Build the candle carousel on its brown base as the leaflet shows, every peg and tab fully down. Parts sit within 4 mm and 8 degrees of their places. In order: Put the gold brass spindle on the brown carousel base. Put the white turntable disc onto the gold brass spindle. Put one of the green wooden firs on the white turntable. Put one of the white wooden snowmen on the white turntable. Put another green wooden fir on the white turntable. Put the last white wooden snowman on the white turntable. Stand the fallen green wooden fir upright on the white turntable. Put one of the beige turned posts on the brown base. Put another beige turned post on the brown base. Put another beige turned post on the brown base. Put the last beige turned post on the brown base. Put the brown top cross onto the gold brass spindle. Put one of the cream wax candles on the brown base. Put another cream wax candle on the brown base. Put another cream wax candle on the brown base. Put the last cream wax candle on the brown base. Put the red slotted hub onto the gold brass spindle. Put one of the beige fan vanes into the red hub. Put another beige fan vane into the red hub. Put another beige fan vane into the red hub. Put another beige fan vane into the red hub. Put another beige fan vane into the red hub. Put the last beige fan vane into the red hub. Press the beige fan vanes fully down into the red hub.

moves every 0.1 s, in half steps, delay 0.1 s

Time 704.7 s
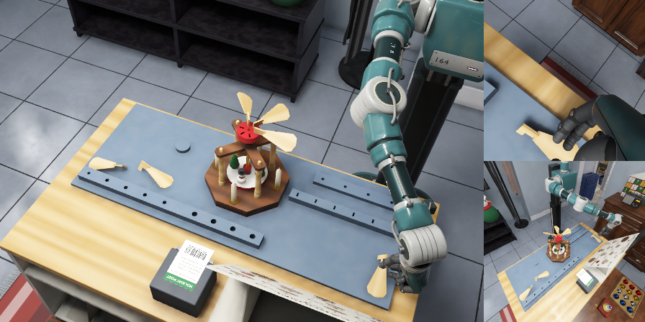C551 R590768389455582535582553479016t515532624i524562626m506562626r490541566l479539560e579694451

hold
R516510518
R527520534
R532524546
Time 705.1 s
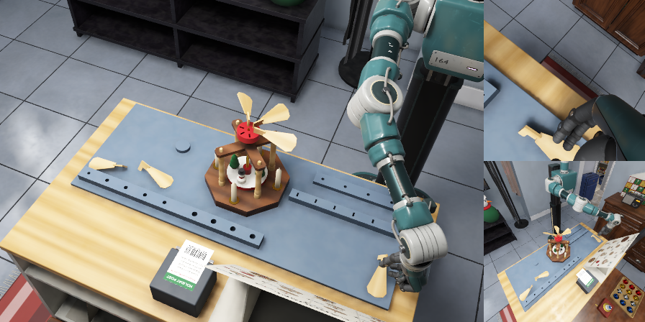C551 R592769391455582535582553479016t515531624i524562626m506562626r490541566l479539560e577694452

R530524546
R518526535
R504526523
R495524515
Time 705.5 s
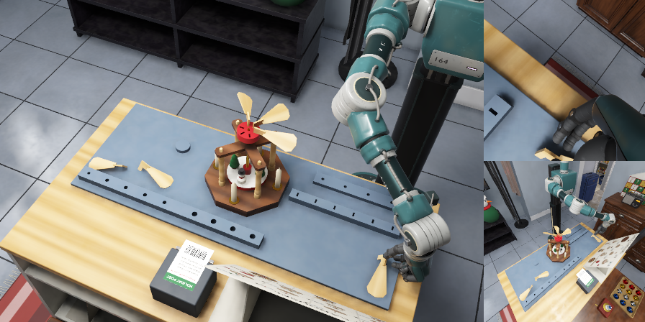C551 R596774399455582535582553479016t515531624i524562626m506562626r490541566l479539560e569695455

R491522511
R494514508
hold
hold
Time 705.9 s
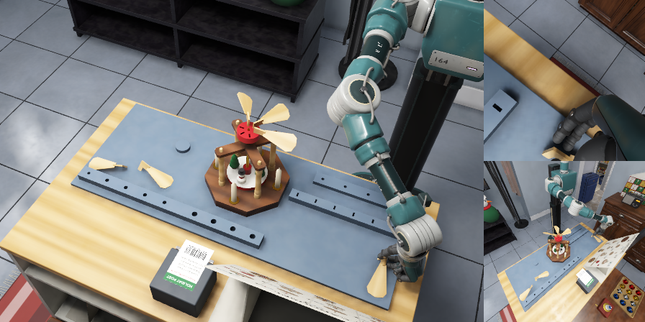C551 R594778401455582535582553479016t515531624i524562626m506562626r490541566l479539560e567697457

hold
Rt500506500i500494500m500494500
hold
Ri500494500m500494500
Rt500505500i500494500m500494500
Rt500505500i500494500m500494500
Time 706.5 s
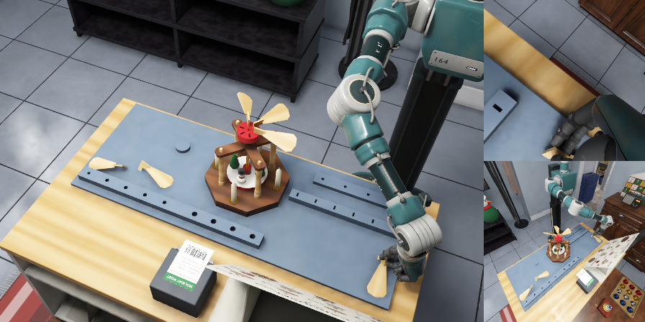C551 R594778401455582535582553479005t515537625i524557626m506557626r490541566l479539560e567697457

Rt500503500m500495499
Rt501506497i499497498m500497497l500500499
Rt502512495i498496497m500496496r500500497l500500498
Rt502516493i498494497m500494496l501500497
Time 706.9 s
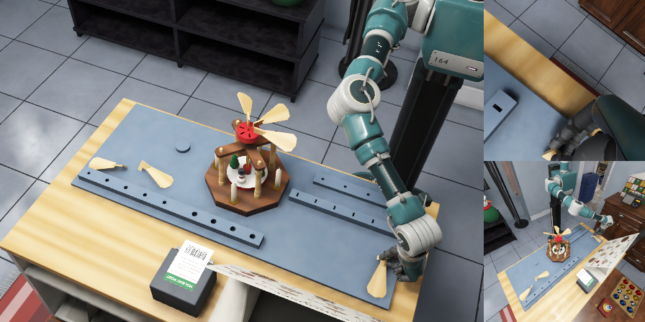C551 R594778401455582535582553479001t515537625i524553626m506553626r490541566l479539560e567697457

Rt502515495r500500497
R500488503t502513496r500500497l501501497
R497468503498502501500i498493497r500500497
R478452511497512503500t502513495r500500497l500500498
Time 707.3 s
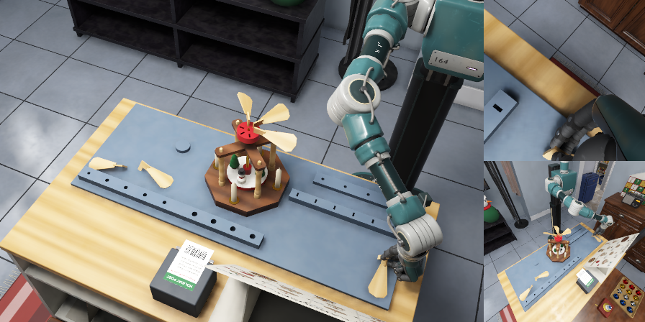C551 R594777401455582535582553479000t515540624i524554626m507554625r490540562l479539556e567697457

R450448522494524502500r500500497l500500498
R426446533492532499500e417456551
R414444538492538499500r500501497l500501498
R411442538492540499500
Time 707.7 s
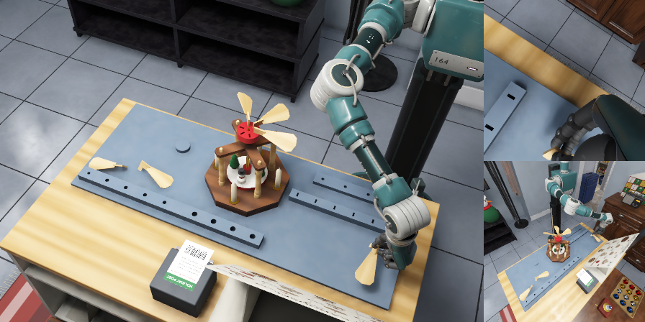C551 R585767405460583538578553466000t515540624i524554625m507554625r490540559l479540553e554689463

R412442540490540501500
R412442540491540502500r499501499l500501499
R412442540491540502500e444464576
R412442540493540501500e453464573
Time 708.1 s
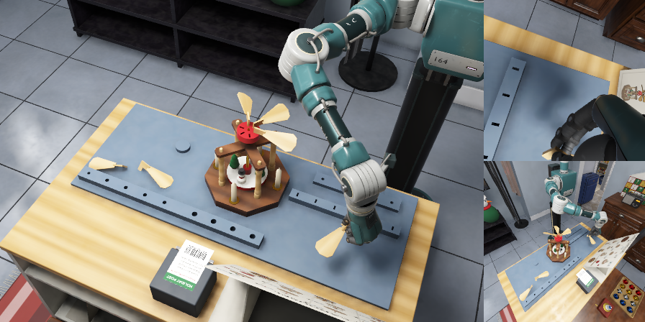C551 R566755413471586542564550441000t515540624i523554625m507554625r490541557l479541552e538681479

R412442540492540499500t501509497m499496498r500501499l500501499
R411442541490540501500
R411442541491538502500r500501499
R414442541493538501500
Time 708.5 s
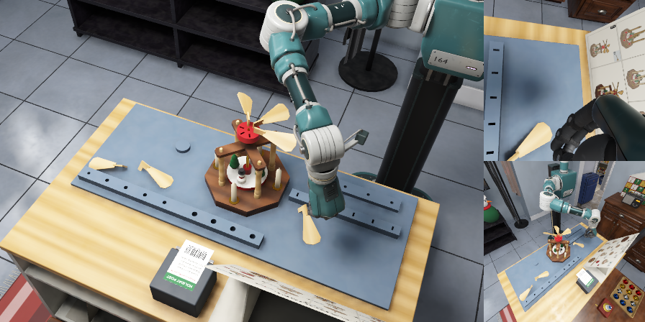C551 R547743421484589543543546422000t515544623i523552625m506551624r490542556l478542551e528675497

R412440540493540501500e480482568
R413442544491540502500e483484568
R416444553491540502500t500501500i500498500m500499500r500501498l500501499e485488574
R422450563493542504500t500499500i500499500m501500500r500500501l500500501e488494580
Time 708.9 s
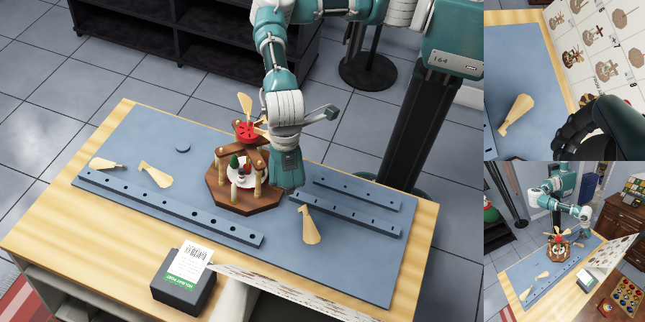C551 R529731429496591541519541411000t515544623i523552625m506551624r490543556l478542551e523671512

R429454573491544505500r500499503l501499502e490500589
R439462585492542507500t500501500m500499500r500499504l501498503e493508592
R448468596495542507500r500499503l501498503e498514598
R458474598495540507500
